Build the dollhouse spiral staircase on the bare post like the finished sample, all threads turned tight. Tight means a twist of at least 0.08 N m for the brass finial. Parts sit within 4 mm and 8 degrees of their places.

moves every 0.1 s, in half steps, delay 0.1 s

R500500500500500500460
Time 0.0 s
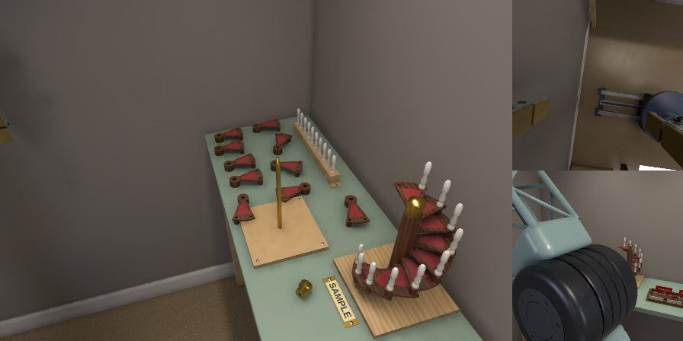C539 R325628430500600500527500404176e325441372

R506492501500500500460
R515482499500498502460
R539476498499492504460
R570478496499488506460
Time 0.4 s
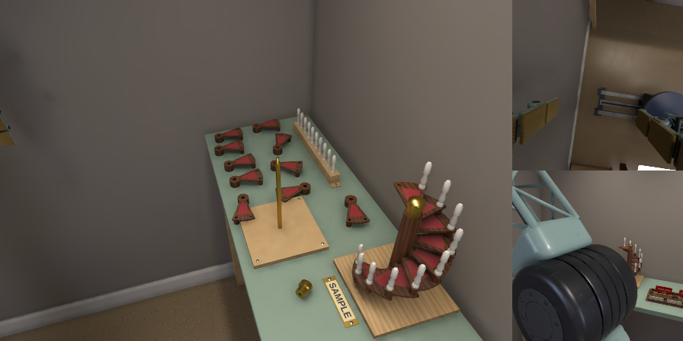C539 R329625430499600500529500404137e328439370

R599484496496484507460
R617490495496480509460
R626494493494478509460
R630498492494478507460
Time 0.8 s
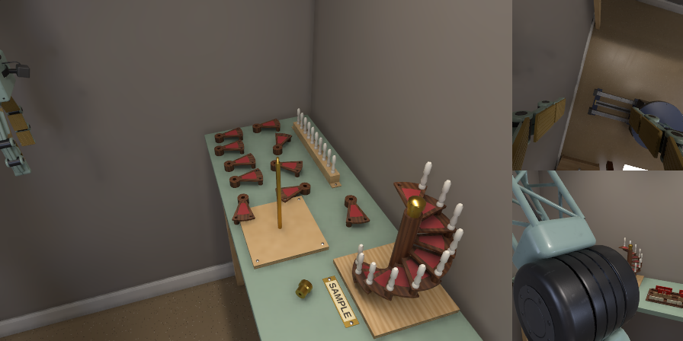C539 R352623429493600497542500409113e346439368

R628498494494478507460
R628502494494478507460
R628502494495478505460
R626502493495478505465
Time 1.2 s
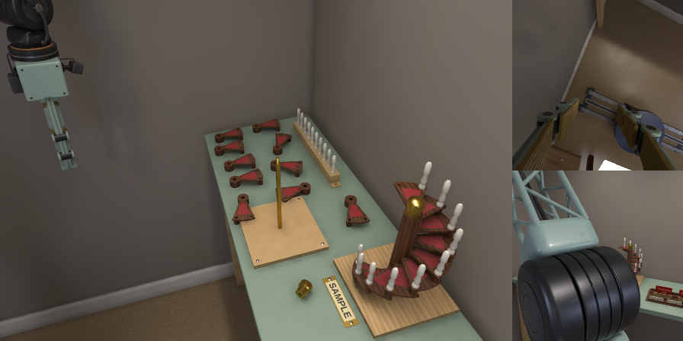C539 R376622428487599492555501416071e362443368

R626502493495478505500
R628504494493478505500
R628504492493478503500
R628504494493478503500
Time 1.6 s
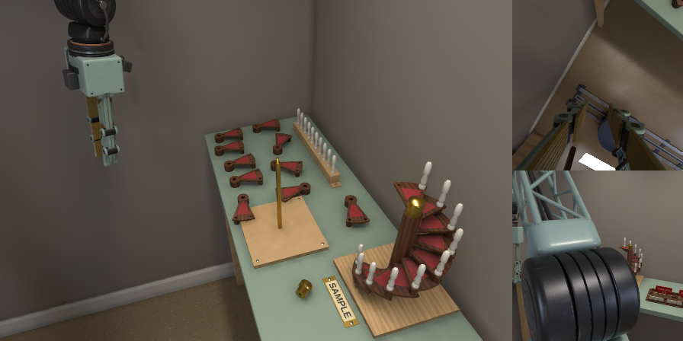C539 R406622426483597485569501427044e384453368

R628504494493478503500
R627504496493478503500
R628504494494478501500
R626504493492478500500
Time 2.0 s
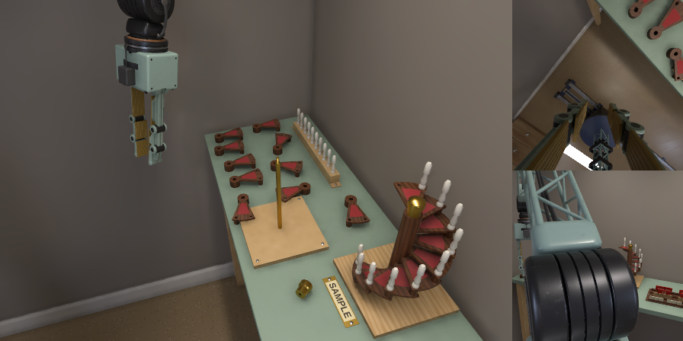C539 R429623425481596479578502438044e396462368

R628506494492476500500
R627508496492476500500
R628510494492478500500
R628512494490478500500
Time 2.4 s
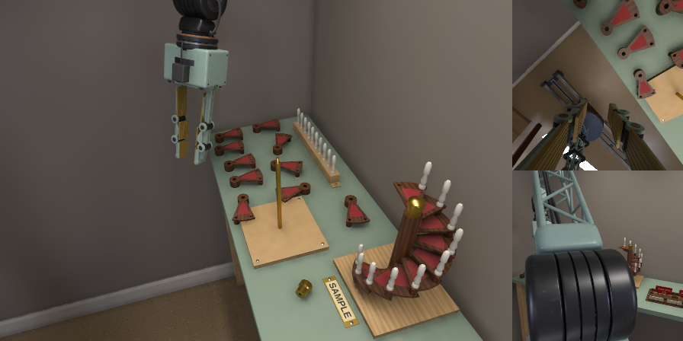C539 R456623423482594470587502451044e411477369

R615518495492478500500
R597524497492482498500
R568528498495486497500
R536534501497492495500
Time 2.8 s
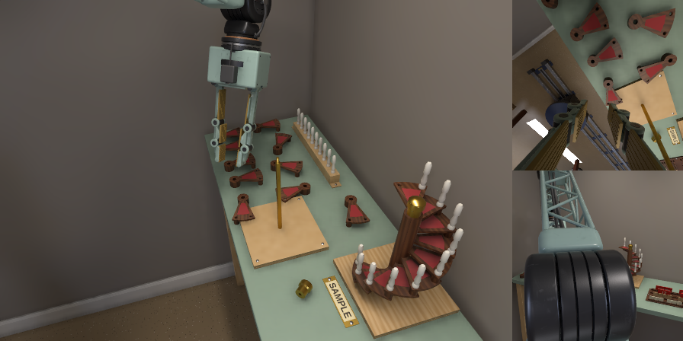C539 R480628422483591463593502464044e425501371

R514528501
hold
hold
hold
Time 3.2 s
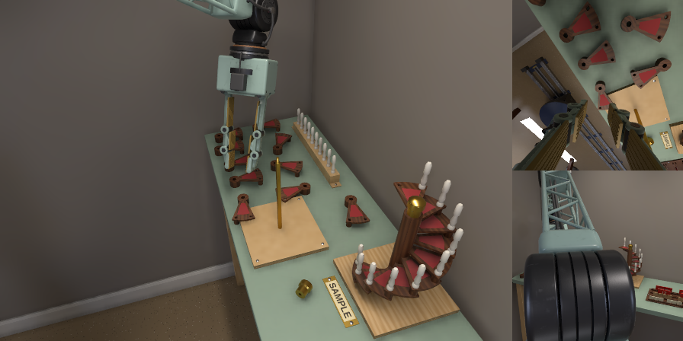C539 R482631421485591462594501465044e426505372

hold
hold
R500500500
R500500498 B500501500
R501500496 B500502500
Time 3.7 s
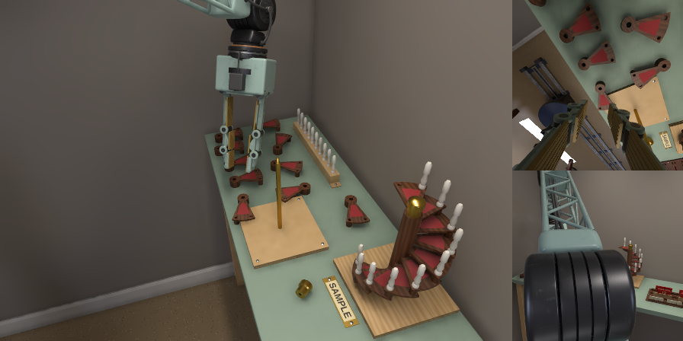C539 R482631422486591462594500466044e425504372

R501500494 B500503500
R502500492 B500504500
R502500492 B500504500
R504500493 B500505500
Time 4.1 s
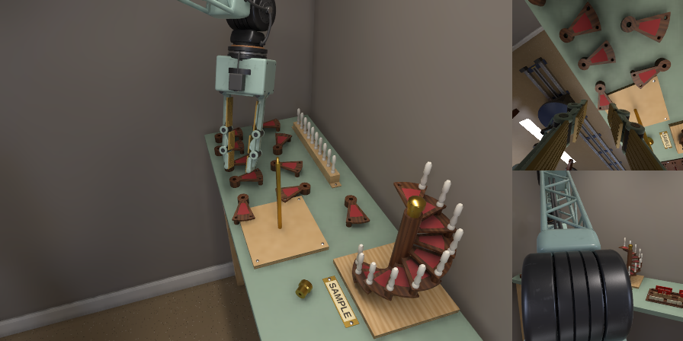C539 R482631421486591462594500465044e425503372

R504500491 B500505500
R502500488 B500506500
R503500486 B500507500
R503500486 B500507500
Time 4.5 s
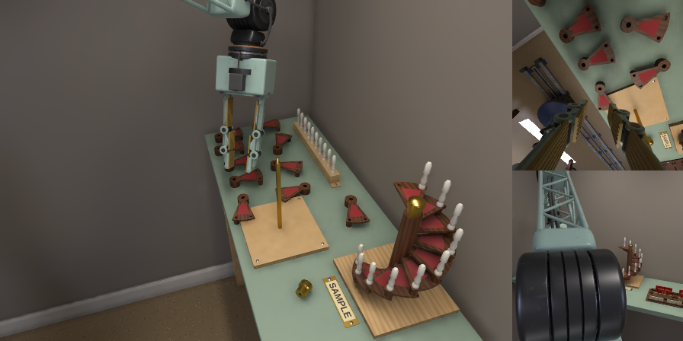C539 R482631422486591462594500465044e425501373

R503500484 B500508500
R506500483 B500508500
R506500483 B500509500
R506500481 B500510500
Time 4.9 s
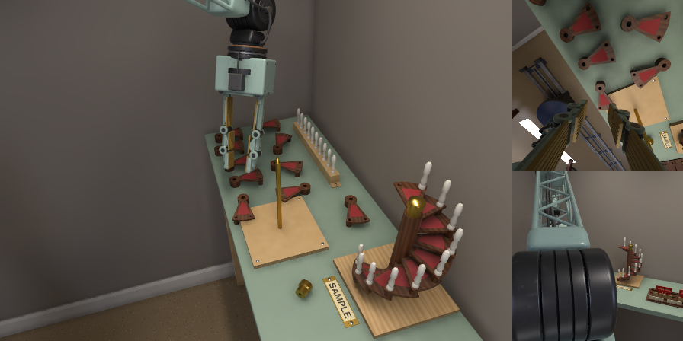C539 R482631421486591462594500466044e425499375

R506498481 B500511500
R506498481 B500511500
R504500478 B501511500
R505500476 B501511500
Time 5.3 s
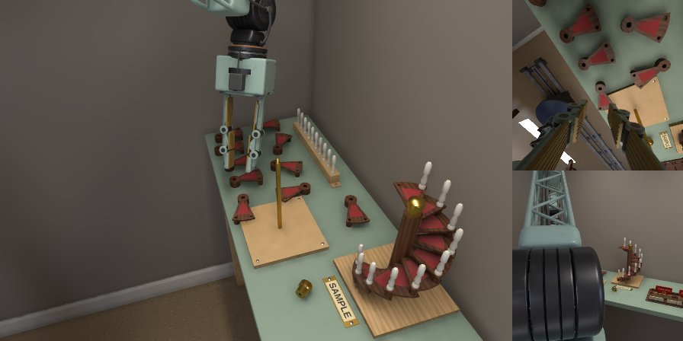C539 R482631422486591462594500466044e424497377

R507500477 B500512500
R505500475 B500513500
R507498475 B500514500
R508500473 B500514500
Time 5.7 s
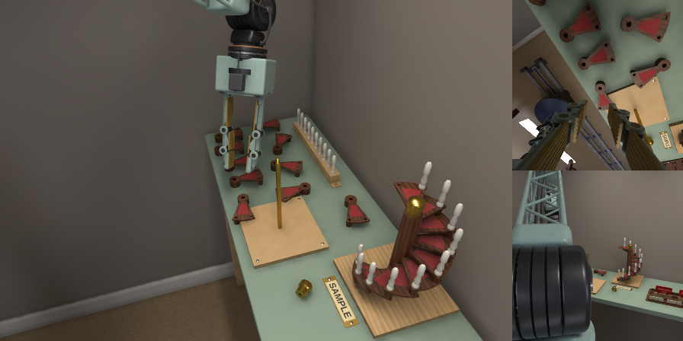C539 R482631421486592462594500466044e424493380

R508498473 B500514500
R510500471 B500514500
R508502471 B500515500
R508500471 B500516500
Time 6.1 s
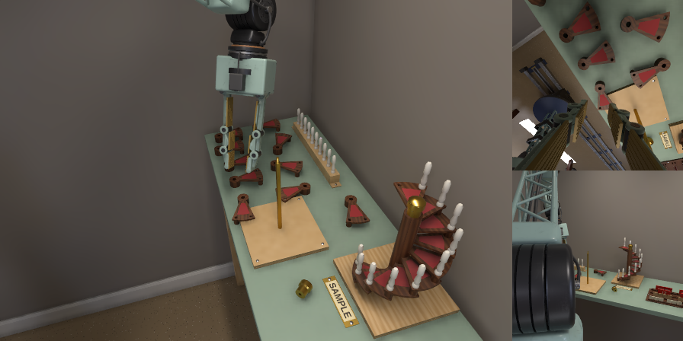C539 R482631421486591462594500465044e424490383

R506500469 B500516500
R508498469 B501516500
R511498467 B501516500
R508500469 B500517500
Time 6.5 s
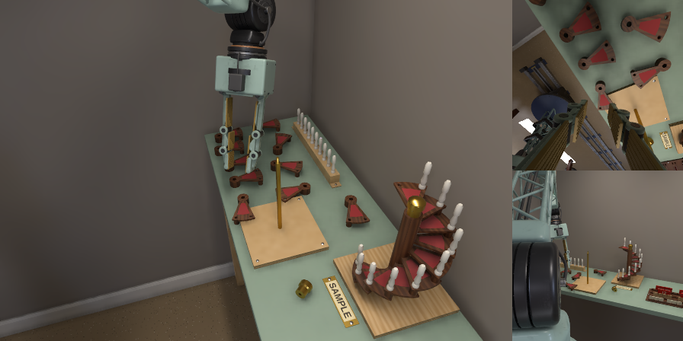C539 R482631421486592462594500466044e424487385

R507500467 B499517501
R509500467 B500517501
R509500465 B501517500
R511498466 B500518499
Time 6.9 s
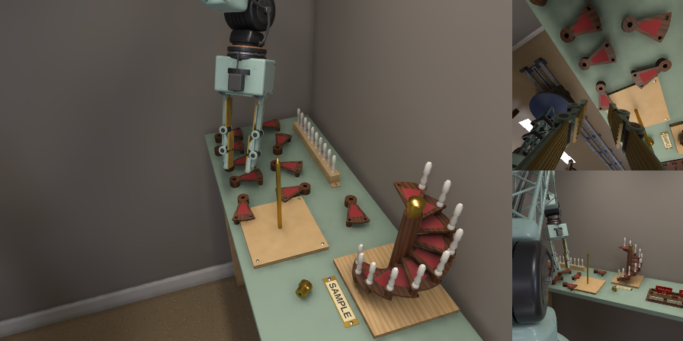C539 R482631422486592462594500466044e424484389

R509498465 B500518500
R509500467 B501518500
R509502465 B500518500
R509500465 B500518500
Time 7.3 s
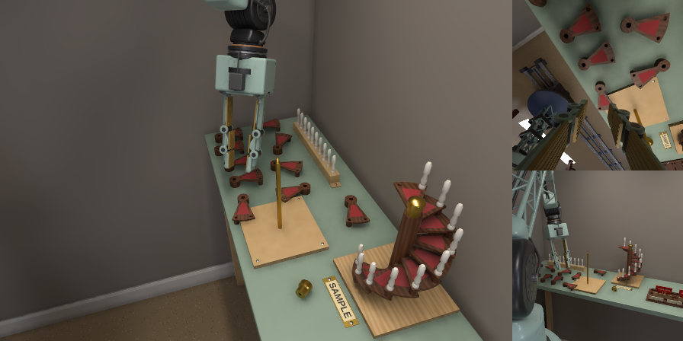C539 R482631421486592462594500466044e424481392

R509498465 B500518500
R511502466 B500519500
R507498465 B500519500
R509498465 B500518500
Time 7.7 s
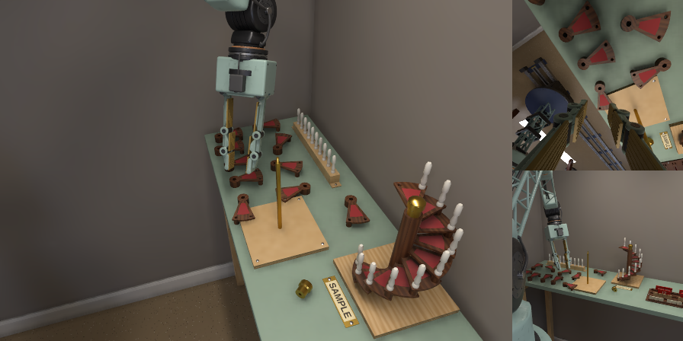C539 R482631421486591462594500465044e424479395

R510500463 B500518500
R512498464 B501518500
R509500467 B501518500
R509502465 B500518500
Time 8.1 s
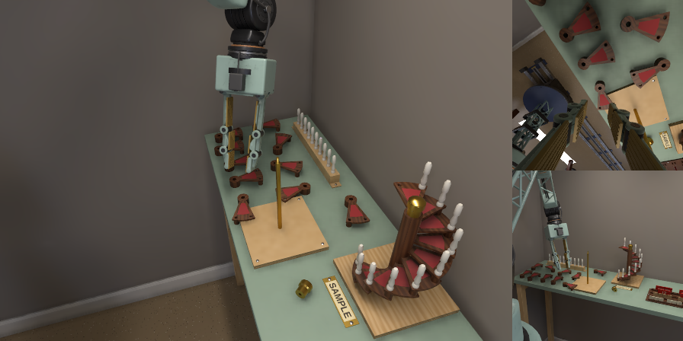C539 R482631421486592462594500466044e424476398

R509498465 B500518500
R509500465 B500518500
R509500467 B500518500
R507498467 B500518500
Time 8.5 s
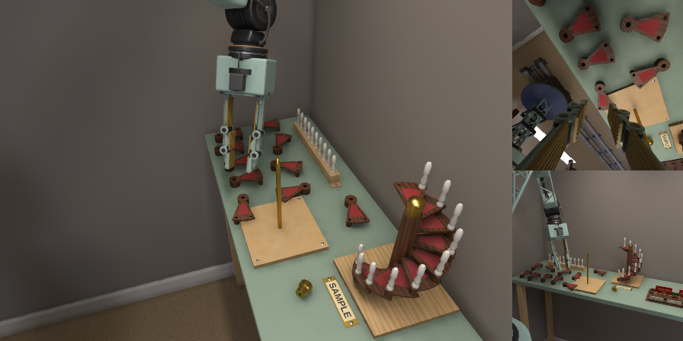C539 R482631421486591462594500466044e423475401

R511500467 B500517501
R509500465 B500517500
R509500467 B501517500
R508500469 B501517500
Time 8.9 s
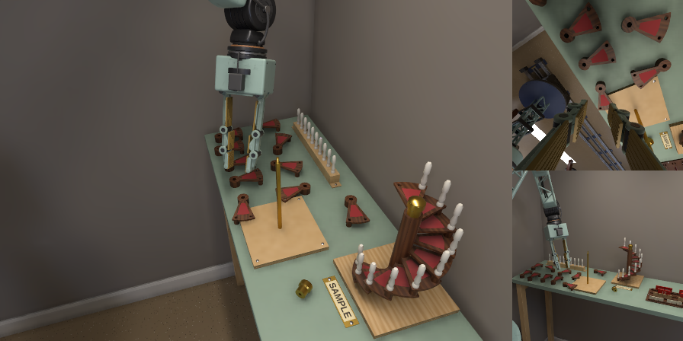C539 R482631421486591462594500466044e423473405

R508500469 B500516500
R506500469 B500516500
R508500469 B500515500
R508500473 B500515500
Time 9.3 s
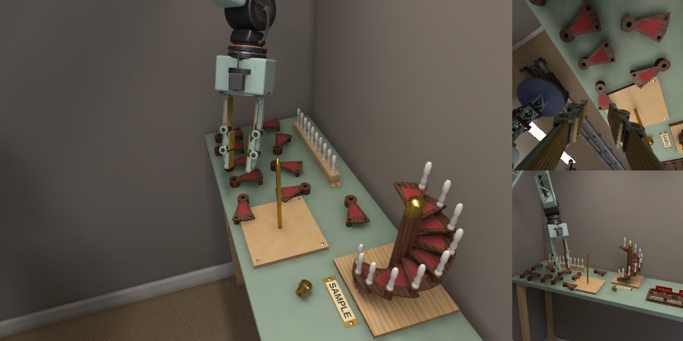C539 R482631421486592462594500466044e423471407

R508498473 B500515500
R510500473 B500515500
R508500473 B500514500
R506498473 B500513500
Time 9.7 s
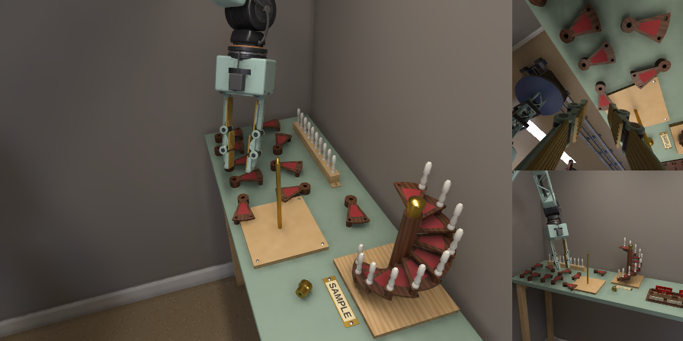C539 R482631422486591462594500466044e423470410

R505500475 B500513500
R507500477 B501512500
R507500477 B501512500
R507500477 B500511500
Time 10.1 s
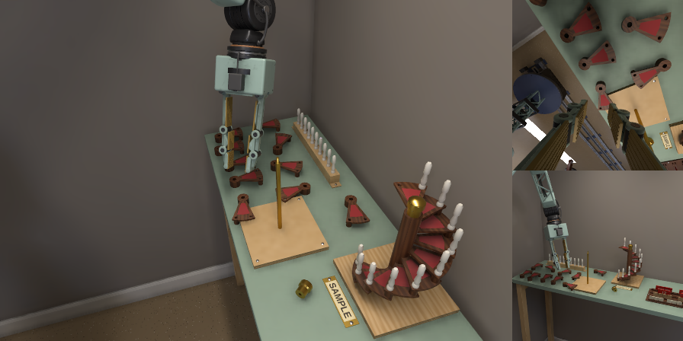C539 R482631422486592462594500466044e422469413

R504500478 B499511500
R506500483 B500510501
R504500482 B501510500
R506500483 B500509500
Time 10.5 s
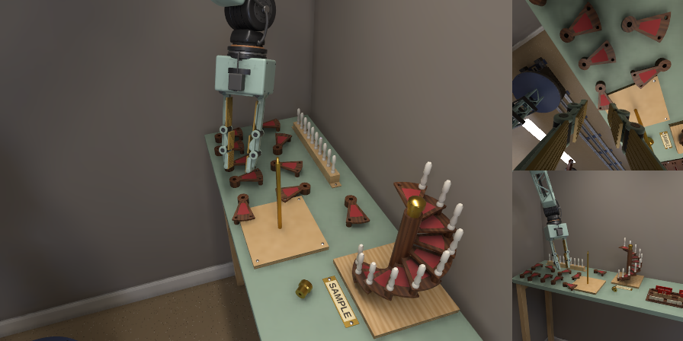C539 R482631422486592462594500466044e422468415

R504500482 B500509500
R503500484 B500508500
R505502487 B500507500
R503500486 B500507500
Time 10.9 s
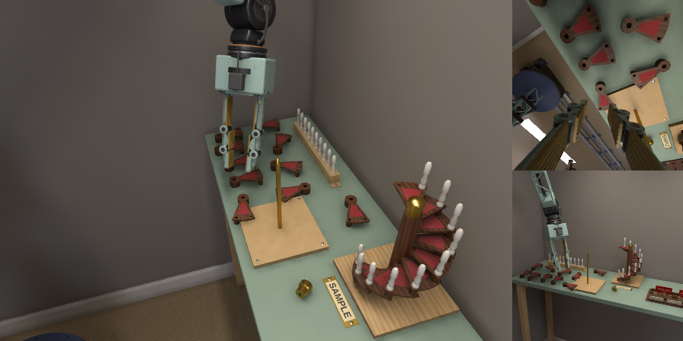C539 R482631422486591462594500466044e422468416

R506500489 B500506500
R502500490 B500506500
R502498490 B500505500
R502500492 B500504500
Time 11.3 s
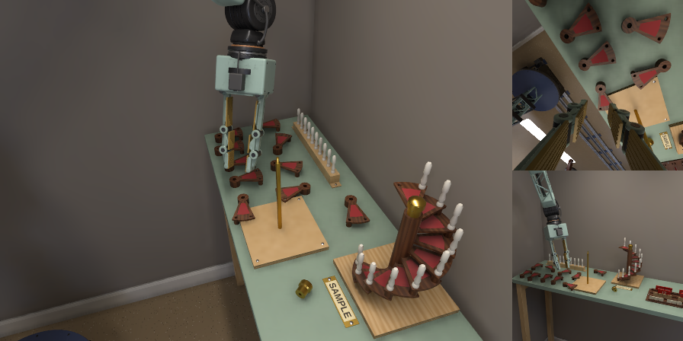C539 R482631422486591462594500466044e422468417

R502500492 B500503500
B500503500
R501500496
hold
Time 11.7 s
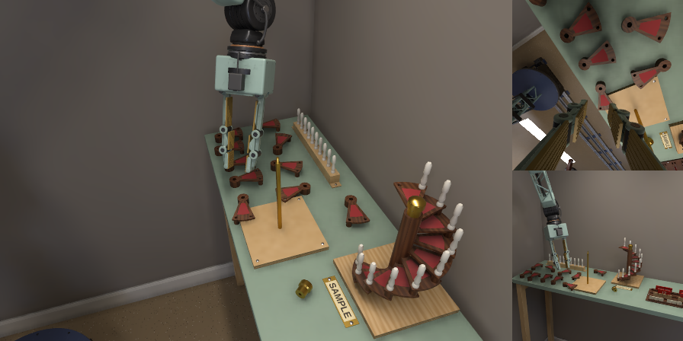C539 R482631422486591462594500466044e422468417

R501500496 B500501500
hold
hold
hold
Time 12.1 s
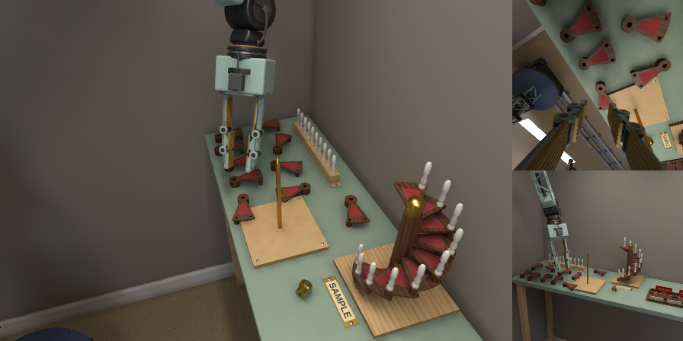C539 R482631422486591462594500466044e422467417

hold
hold
R500514500
R502530500
R504554499
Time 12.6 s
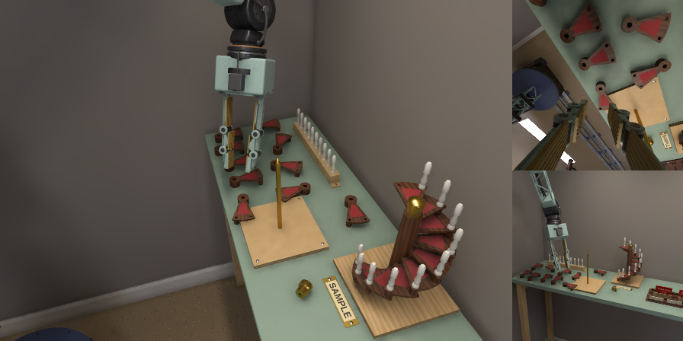C539 R482633422486591462594500466044e423469418

R504566499
R504560501
R502542500
R500518500
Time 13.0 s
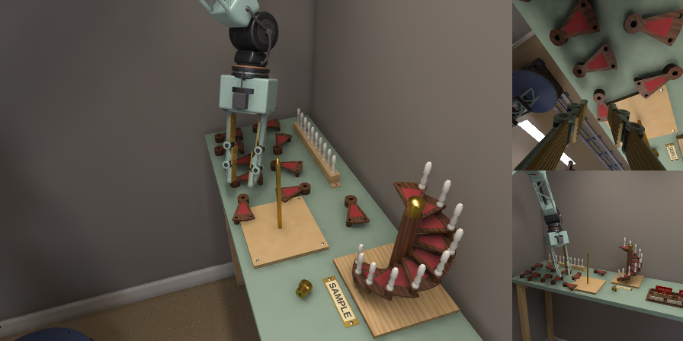C539 R483644422485591461594500465044e427477420

R500506500
hold
hold
R500510500
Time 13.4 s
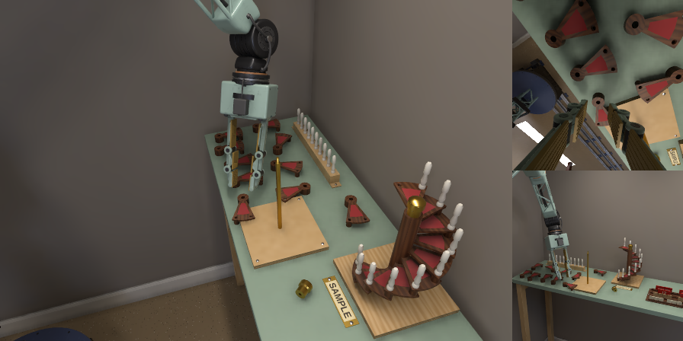C539 R483646422486591462594500466044e427478420

R500522500
R500536498
R500542498
R500540500
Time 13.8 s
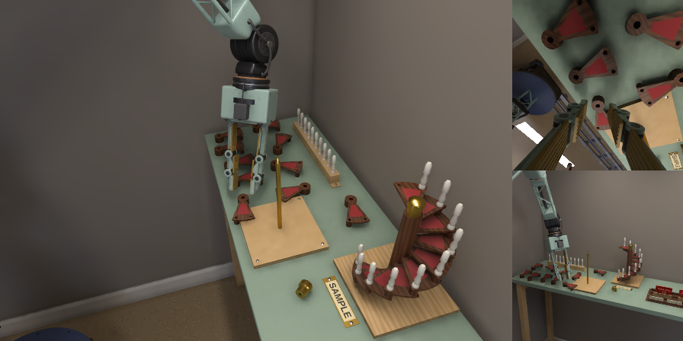C539 R483650422486591462594500466044e429481421

R500530500
R500514500
R500504500
hold
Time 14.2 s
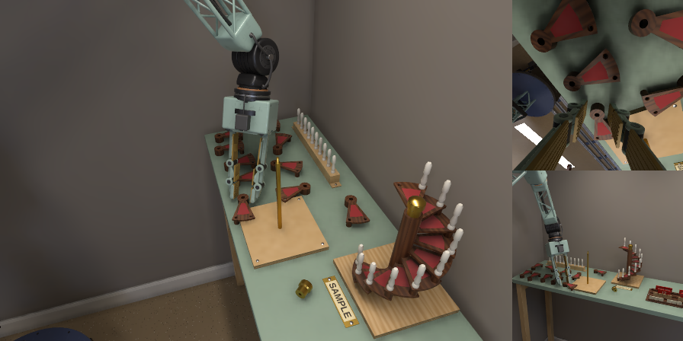C539 R483657422486591462594500466044e431486422

R500500500500500500460
R500500500500500500460
R500500500500500500460
hold
R500500500500500500468
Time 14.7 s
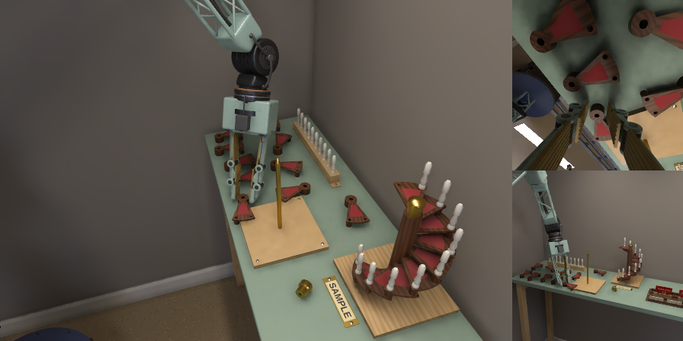C539 R483657422486591462594500466032e431486422

hold
hold
hold
R500484500
R500466498500502500500
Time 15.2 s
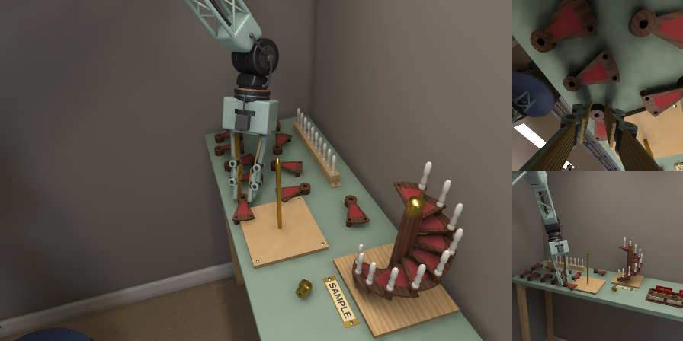C539 R483657422486591462594500466027e431486422

R503438495500510500500
R509418487500522500500
R515406477500546502500
R521404466500566502500
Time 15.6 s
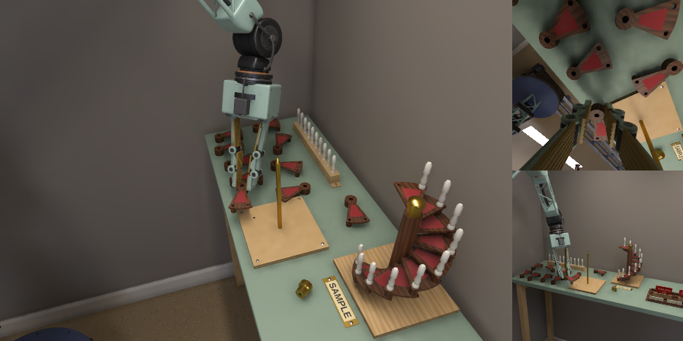C539 R484643420483592464590499456027e428478418

R525408458499576504500
R525410456501578504500
R527414457500578502500
R527418457500578502500
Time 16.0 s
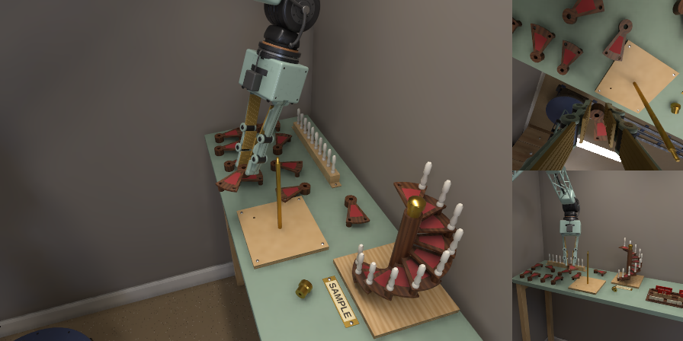C539 R489624411467592478554499416027e431471403

R527420457502580502500
R532422453502580502500
R536426452502580502500
R541430451502578502500
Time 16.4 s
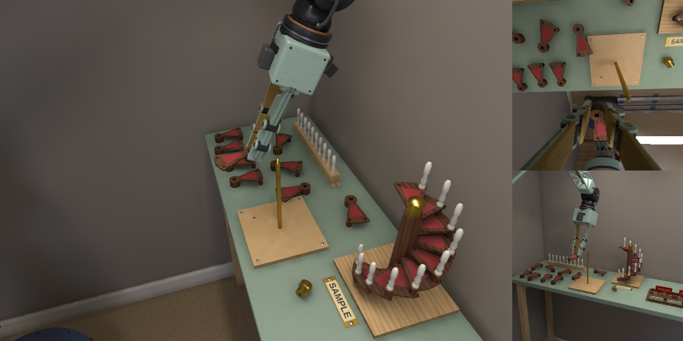C539 R496605401460592502493499400027e432464381

R547442452502574502500
R548456455504570501500
R542478464502556500500
R532494474502540498500
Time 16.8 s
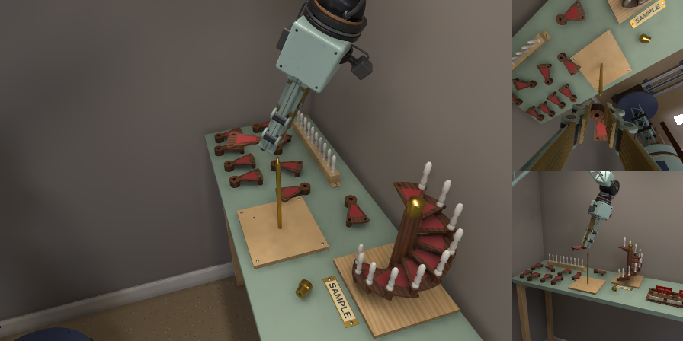C539 R504596392464591520450499413027e432461368

R519516488500522498500
R506528493
R500522498498502498500
hold
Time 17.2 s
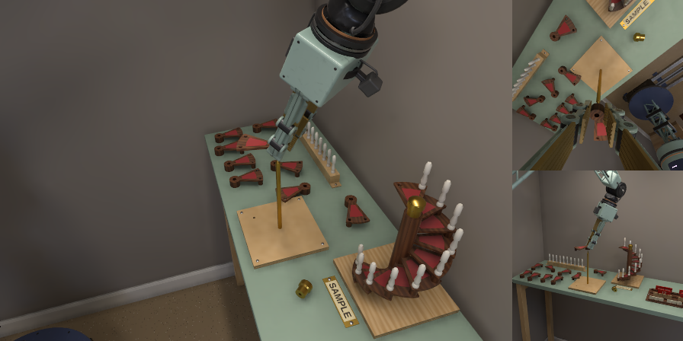C539 R507599390467591525439500421027e433462362

R500498500
hold
R500502500
R500508500
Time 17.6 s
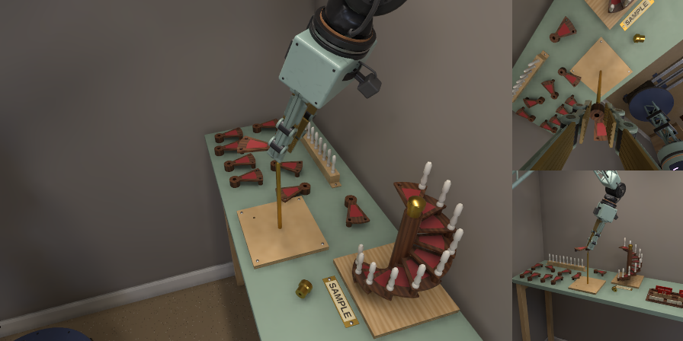C539 R507599390468591525439500421027e433462363

R502516500
R502522500
R500524500
R500522500
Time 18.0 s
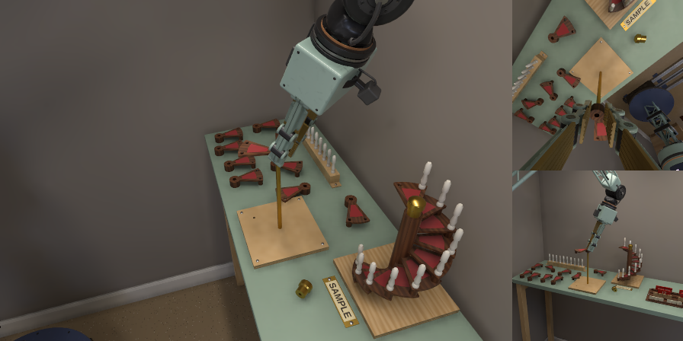C539 R508603390468591525439500421027e435464363

R500518500
R500512500
hold
hold
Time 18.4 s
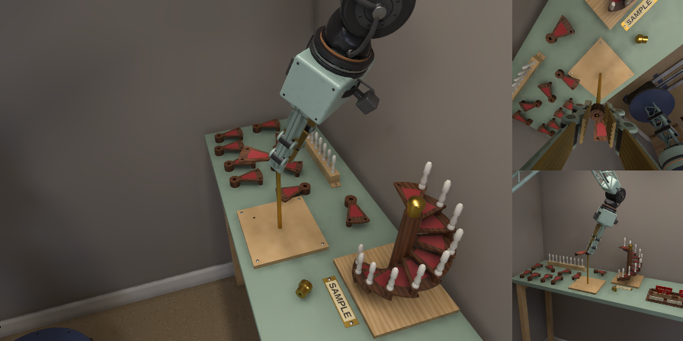C539 R507606390468591525439500421027e435465363

hold
R500512500
R500526500
R500546500
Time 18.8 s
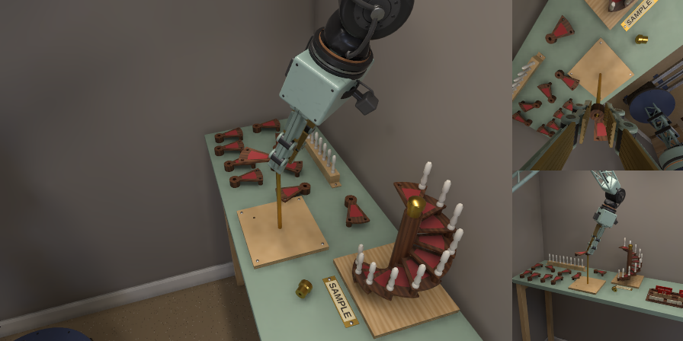C539 R507607390468591525439500421027e435465363

R500560500
R500578500
R500588500
R500592500
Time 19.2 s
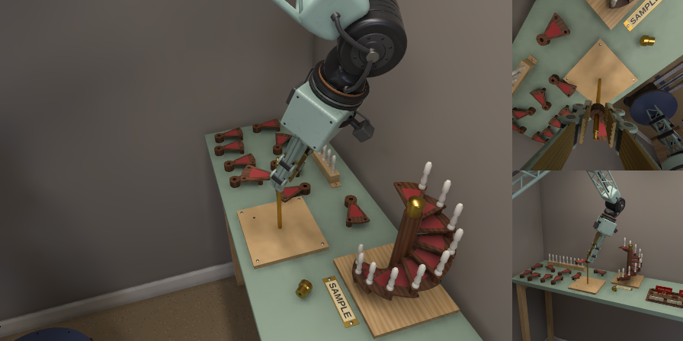C539 R507621390467591525439500421027e439472363

R500592500
R500592500
R500590500
R500578500
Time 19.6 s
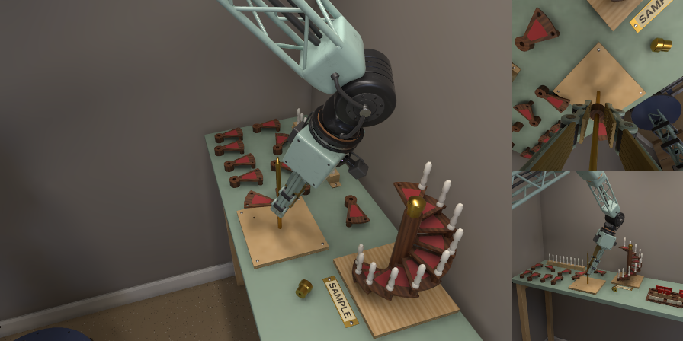C539 R507641390467591525439499421027e446485363

R500564500
R500544500
R500530500500500498517
R500514500
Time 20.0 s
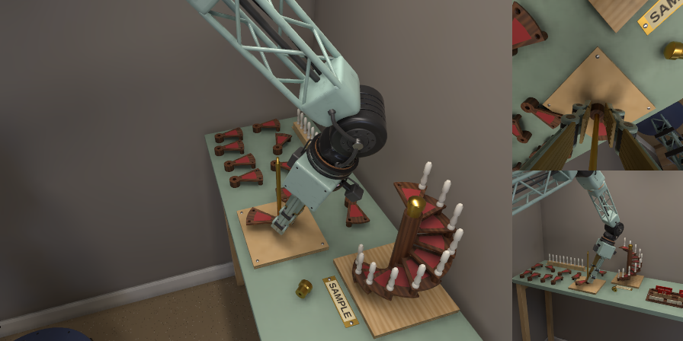C539 R507653390467591525439500421027e450494363

hold
R500500500
hold
hold
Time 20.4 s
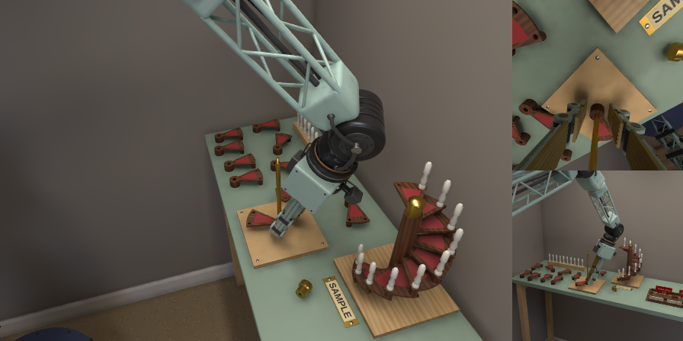C539 R507654390468591525439500421044e450495363

hold
R500484500
R502468500498498500500
R508450500496488499500
R516446501495474497500
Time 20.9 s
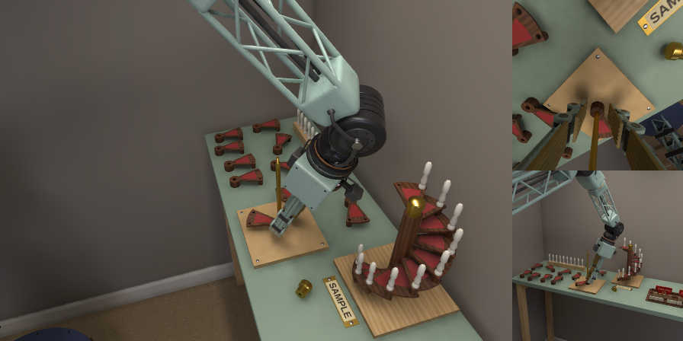C539 R508650390468592524440500420044e448491364

R527452510493452493500
R536458522492434490500
R545468540492424488500
R546472552495422487500
